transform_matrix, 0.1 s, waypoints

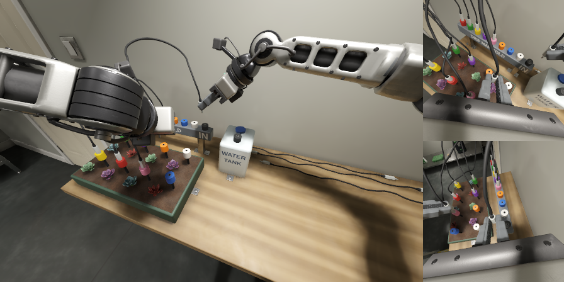R 532 24 239, 23 68 -70, 95 -32 0, 12. L 430 140 219, 71 11 -69, 11 -99 -5, 12. Base. Head 0 40. Camera 125 0 437, 77 0 -64, 0 -100 0
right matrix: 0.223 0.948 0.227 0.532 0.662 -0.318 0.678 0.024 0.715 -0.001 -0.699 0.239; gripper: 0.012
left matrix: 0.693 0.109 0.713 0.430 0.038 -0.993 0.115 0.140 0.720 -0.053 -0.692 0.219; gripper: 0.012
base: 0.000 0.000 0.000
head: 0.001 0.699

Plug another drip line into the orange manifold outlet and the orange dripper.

right matrix: 0.229 0.950 0.213 0.543 0.701 -0.313 0.641 0.037 0.675 0.003 -0.738 0.235; gripper: 0.000
left matrix: 0.672 0.202 0.712 0.433 0.104 -0.978 0.179 0.138 0.733 -0.046 -0.679 0.212; gripper: 0.000
head: 0.003 0.700
